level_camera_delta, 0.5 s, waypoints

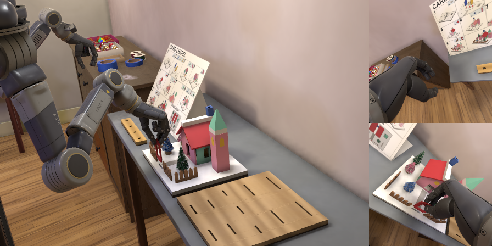R -136 543 1182, 4 100 -6, 93 -2 37, 0, tips 15 39 125, 24 54 126, 6 54 126, -10 41 58, -22 42 52. L -433 412 1686, 0 100 0, -70 0 -72, 28, tips 15 -25 124, 24 -68 125, 6 -68 125, -10 -40 66, -21 -39 59. Base. Camera 635, -4 39 92, 100 9 0

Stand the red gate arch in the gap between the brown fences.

R500508500500500500500t501509497i498494498m500495498r500500500l500500500 L500500500499501500499t500499500i500501500m500501500r500500500l500500500 B500500500
